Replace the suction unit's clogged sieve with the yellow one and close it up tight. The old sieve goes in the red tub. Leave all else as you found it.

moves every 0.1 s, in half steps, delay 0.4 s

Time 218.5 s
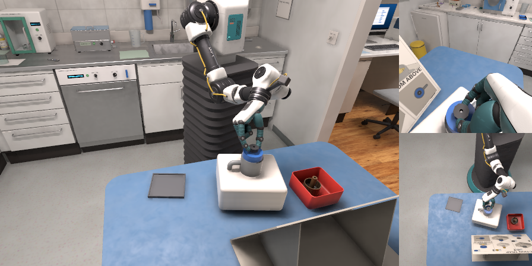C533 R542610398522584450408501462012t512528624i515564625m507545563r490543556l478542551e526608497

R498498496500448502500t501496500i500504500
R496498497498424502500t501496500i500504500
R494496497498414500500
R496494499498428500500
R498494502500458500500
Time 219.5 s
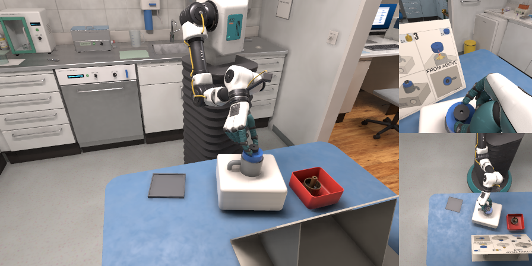C533 R541610397546584470446499416020t513522624i515570625m507545563r490543556l478542551e507614496

Rt501505500i500496500m500500506r500498506l501499505
Rm500500504r500499504
Rl500500502
Rt500499500i500495500
hold
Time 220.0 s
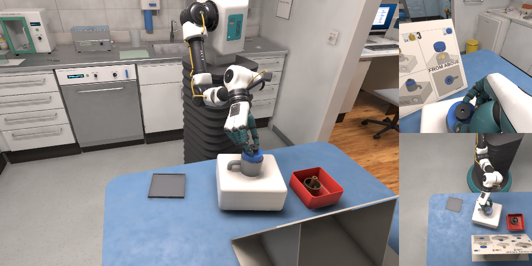C533 R542610397546584471447500415021t515521624i515572625m506544570r490541562l478539556e507614496

Rt500501500i500499500
Rt501509499i501493498m500500499r500500499l501500499
Rt501513498i501490497m500500497r500500497l501500497
R502496504500512500500t501509498i501492498
R502496504500532500500t501510498i501491498m500500497r500500497l501500497
R503496506498548500500t502511497i502489497m500500497r500500497l501501497
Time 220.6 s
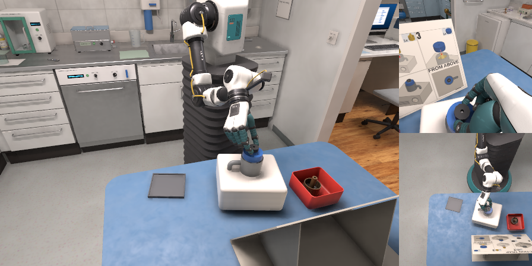C533 R542610397546584471447500415014t515525624i515566625m506544573r490540566l479539559e507614496

R505496507498554500500t503514497i502488497m500500497
R505498505500548500500t504516496i502485495m500500497r500500497l500500498
R504496503500534500500t505517496i502484495m500500497r500500497l500500498
R502498502500524500500t506518495i502482494m500500497l500500498
R500496502500520500500t506519495i502481494m500500497r500501498l500501498
R501496504500520500500m500500497r500501498
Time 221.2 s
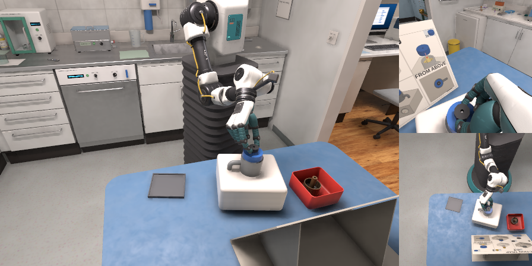C533 R542610398535584458424500435013t512526624i516565625m506544569r490540561l479540554e519612498

R502496504500520502500t507520495m500501498l500501499
R502498504500526502500
R504498503500540500500t509520495m500501499r499501499l500501499
R504498503498544500500
R504496503498534500500
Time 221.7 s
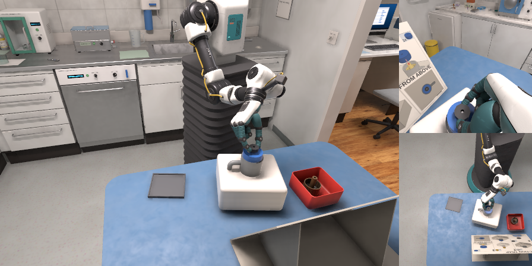C533 R542610398526584452412500452012t511527624i516564625m506544564r490541557l479540552e524609497

R502496504500524500500t510519495r500502499
R501498504500520500500
R501496504500496500500t512519495i502482494
hold
hold
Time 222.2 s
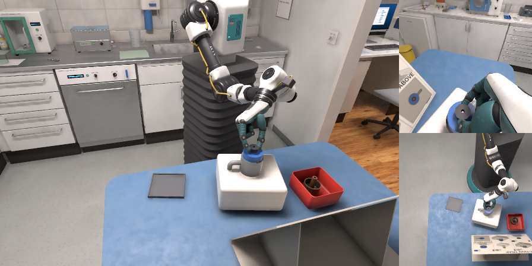C533 R542610398512584446403500477012t510528624i516564625m506545563r490542556l478542551e531604494

R500496502
hold
Rt508514497i501487496
R500496502498498500500t502504499i500496499
R498496502498488500500t500499500i500501500
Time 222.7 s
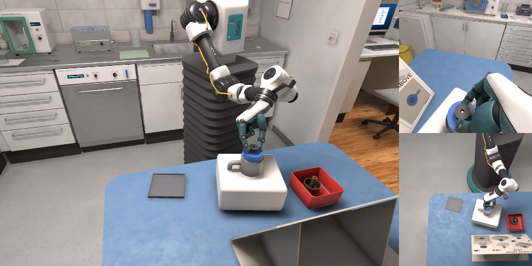C533 R542610398513584447403500477012t511528624i515565626m506545563r490543556l478542551e530605495

R494498501500452500500t501496500i501503500
R490498499502416500500t501495500i500506500m500500501
R488498498500398500500t503494500i500506499m500499505r500499502l500499501
R492496497498402498500t503495500i499504500m500499506r500498506l500498505
R498494498498430498500t503498500m500500506r500498504l500499504
R502494502500466500500t502501500m500500506r500498506l501499506
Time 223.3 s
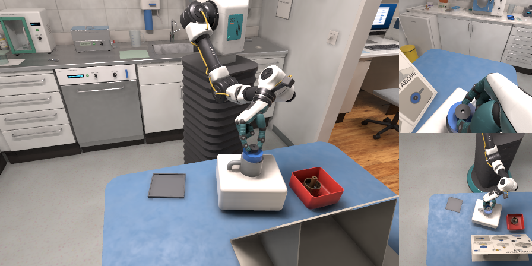C533 R542610397523584451409500458016t511525624i516567626m506545563r490543556l478542551e523610497

Rm500499505r500499505
Ri500499500l501499504
Rm500500502l500500502
R498496502r500500501
Rr500500501
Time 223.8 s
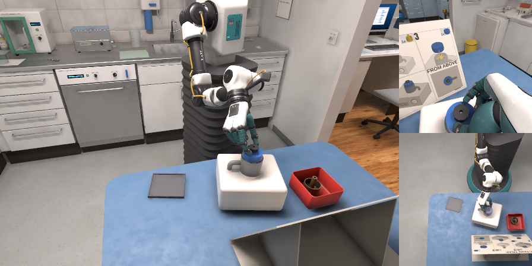C533 R541610397546583470446500416023t515520624i515573626m507544570r490541561l478540555e507614496

R496496502
hold
hold
hold
Rt500508501i500494500
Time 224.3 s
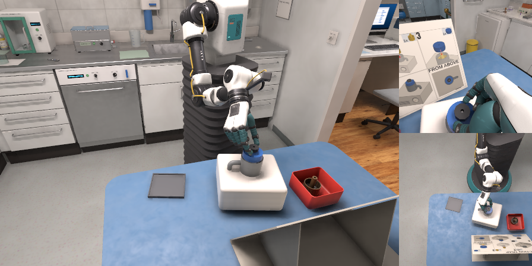C533 R541610397546584471447500415021t515521624i515572626m507544574r490540566l478539559e506614496

Rt500510501
Rt500504500i500494500
Rt500502499i500498499
Rt501509497i501492497m500500499r500500499l501500499
R500496502t501517495i502485495m500500497r500500497l501500497
R501496504500508500500t501514496i502488497
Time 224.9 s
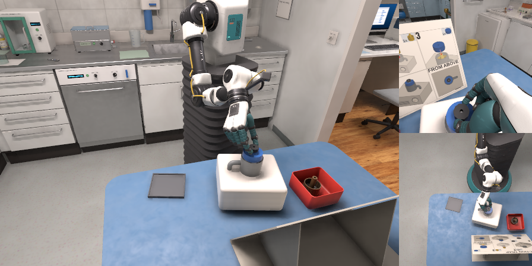C533 R541610398546584471447500415014t515526625i515567626m507544574r490540566l478539559e506614496

R503496506498528500500t501511498i501492499m500500497r500500497
R505496507498546500500t501510498i501493499m500500497r500500497l501500498
R507496507500554500500t502511498i501492498m500500497l501500498
R507496505500550500500t504513497i501489497m500500497r500500497l500500498
R504496503500538500500t505514497i502487496m500500497r500500497l500500498
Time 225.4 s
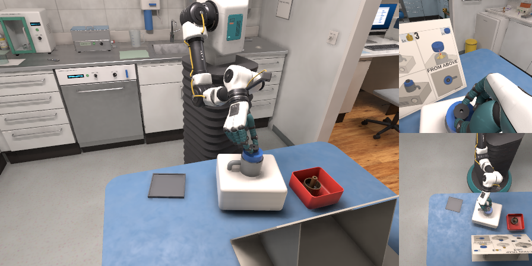C533 R541610398544584468441500419013t514526624i516565625m507544571r490540563l479539557e509614496

R504498501500526500500t506516496i502485495m500500497l500500498
R504498499500520500500t507518495i502483494m500500497r500501498l500501498
R504496499498520500500t508520495i502482494m500500497r500501498
R504498499498520500500t509520494m500501498l500501499
R500498502500494500500r500501499l500501499
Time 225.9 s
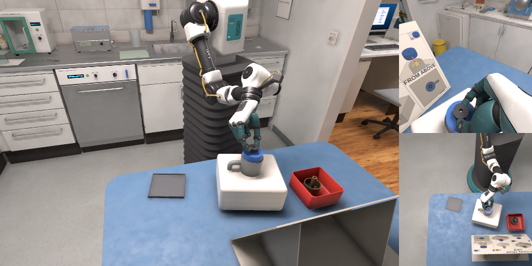C533 R542610398531584455418500443012t511528624i516565625m507544567r490540559l479539554e520611498

Rt510519494
hold
Rt510519495r499501499l500501499
hold
R502496498500498500500t505510498i501491498r500501500
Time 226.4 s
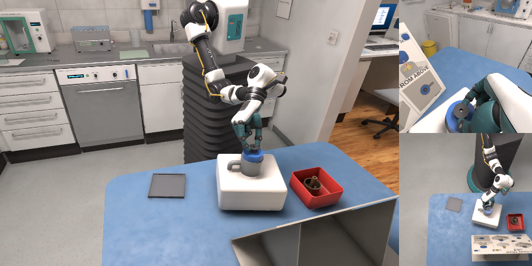C533 R542610399529584453415500448011t511529624i515565625m507545563r490541557l478541551e523611498

R503496496500496500500t499500500i500499500r501499501l500499501
R501498494500474500500t500498500i500502500
R499500492500440500500t501496500i500504500
R495500493500416500500t501496500i500504500
R496498497500436500500
R498496502500468500500
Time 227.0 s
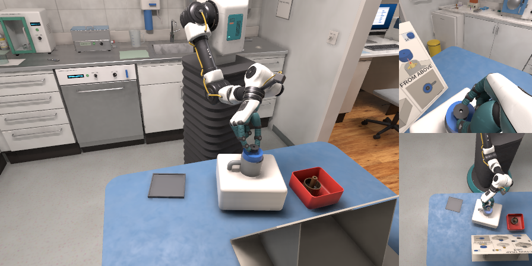C533 R542610398530584454416500446014t510527624i515566626m507545563r491541557l478541551e522611498

hold
hold
Rt501500500m500499502r500500502l501500501
Rt502500500i500501500m500499506r500498503l501499504
Rt503499501m500498507r499499505l500499503
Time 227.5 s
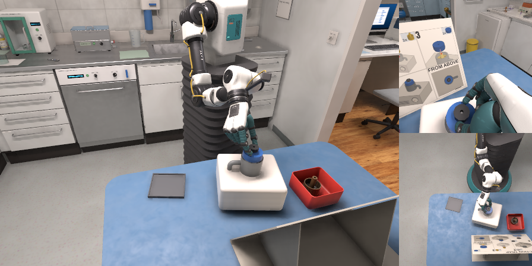C533 R542610397547584472448501415020t511523624i515571626m507545563r491541557l478541552e507614495

Rm500499507l501498503
R500498502m499500505l501498503
Rt501500500r500500502
Rr500500502l500500502
Rm500501501r500500502
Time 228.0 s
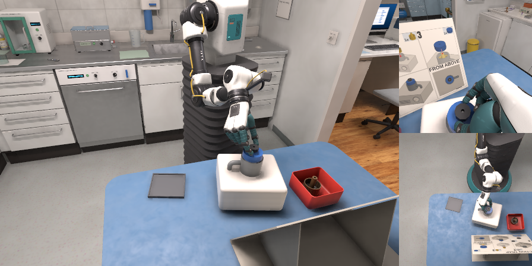C533 R542610397547584472448501415020t514522625i515572626m507543570r490540562l478540555e506614495

Rr500500502l500500501
Rt501506500i500494500m500500501r500501502l500501502
Rm500500501
Rt500506500i500494500
Rt500502499i500498499
Rt501507498i501494498m500500499r500500499l500500499
Rt501513496i501488496m500500497r500500497l500500497
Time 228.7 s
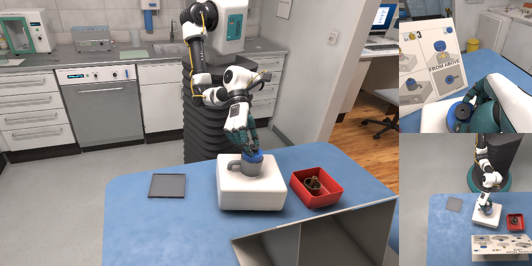C533 R542611397547584472448501415017t515524625i515569626m506543574r490540566l479539559e506614495

Rt502519495i502483495l501500497
Rt502519495m500500497r500500497
R501494504498510500500m500500497r500500497l501501498
R503494506498530500500m500500497l500500498
R503496508500548500500t503521494i503483494m500500497r500500497l500500498
R505496507500556502500m500500497r500500497l500500498
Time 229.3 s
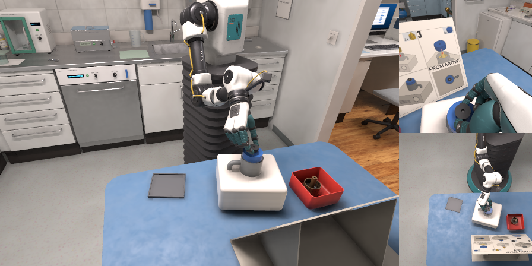C533 R542611397547584472448501415013t515526624i515565625m506544572r490541564l479539557e506614495

R503496508500550502500m500500497l500501498
R501496508498536502500t507520495m500500497r500501497l500501498
R497496504500486500500
Rt506518495m500501498l500501498
hold
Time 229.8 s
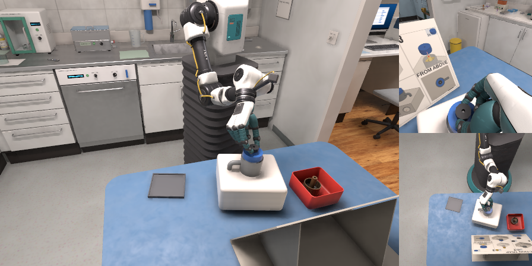C533 R543610397536584459425500434012t512528624i517565625m506544567r490540559l479540554e519612498

Rm500501498r499501499
R499494504
R497494506500498500500t502510497i501490497m500500499r500501500
R493494507500496500500t500501500i500499500m500500501r501499500
R491494507500482500500t500498500i500502500
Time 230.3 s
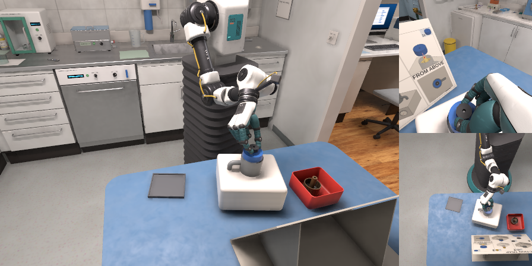C533 R542611397537584460426500432011t515528624i517565625m506545564r490541557l478541551e517612498

R491492505498458500500t500496500i500504500
R492492503498450500500t500497500i500504500
R496492502498464500500
Rt500498500i500501500m500499502r500500502l500499501
Rt499498500i499501500m500499505r499500504
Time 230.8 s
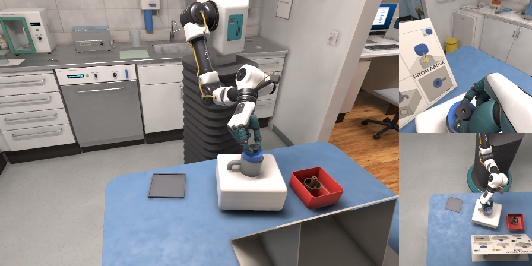C533 R542611397539584462429500430015t516526625i517566625m506545563r491541557l478542551e515613498

Rt499499500m500500506r499499503l500498505
Rm500500506r500499506
Ri499501500m500500505
Rm500499504r500500504l501500502
Rm500500502l501500502
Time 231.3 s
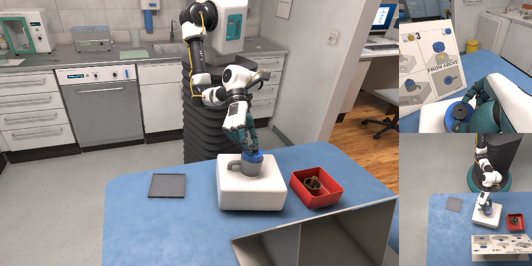C533 R541610398546584471447500415020t516522625i516570625m506544567r490541559l478541552e506614496

R502496504m500500502r500500502
Rm500500501l500500502
Rr500500501l500500502
hold
Rt500506500i500496500
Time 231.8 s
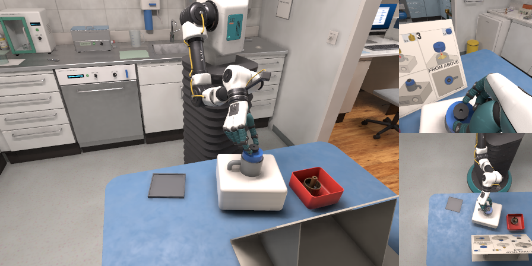C533 R541610398546584471447500415021t515522625i515572625m506543573r490540565l479539557e506614496

Ri500495500
Rt500506500
Rt500505500i500495500
Rt500506499i500494499
Rt501513496i502487496m500500497r500500497l500500497
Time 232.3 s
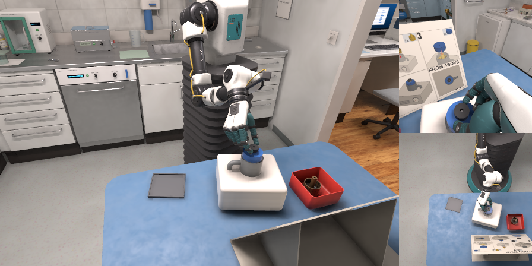C533 R542610398546584471447500415017t515524625i515570625m506543574r490540566l479539560e506614496

R502498502500502500500t502520493i503480493l501500497
R502498504500520500500m500500497r500500497
R503496506500540500500t502521494m500500497r500500497l501501498
R505496505500552500500m500500497r500500497l500500498
R505496505500554500500t504520494i502481494m500500497r500500497l500500498
R505498505500544500500t506520494m500500497r500500497l500500498
R504498501500532502500
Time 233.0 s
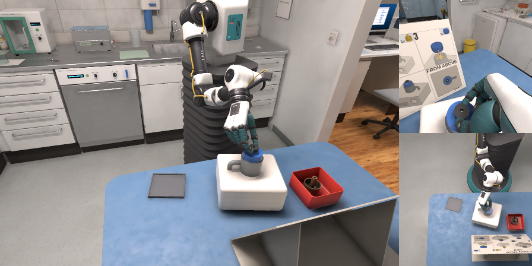C533 R542610398543584466438500422011t513528624i516566625m506543570r490540562l479539556e511614497

R504498501500522502500t509520494m500500497r500501497l500501498
R504498499500520500500
R502498502500500500500
Rt511519494m500501498r499501499l500501499
R500498500
